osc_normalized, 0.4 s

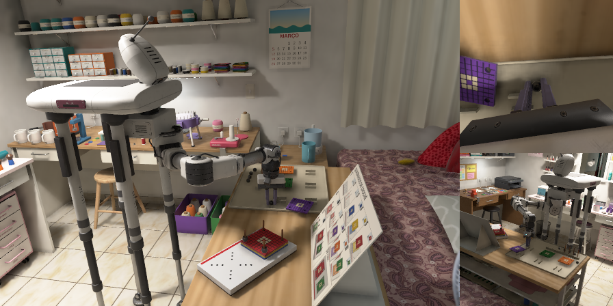R 669 54 21, 0 0 -100, -97 -26 0, 18. Base. Camera 923 -1232 723, -30 89 -34, 95 30 -5

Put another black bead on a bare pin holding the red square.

[0.044, -0.150, 0.211, 0.000, 0.000, 0.000, 0.71, 0.000, 0.000, 0.000]
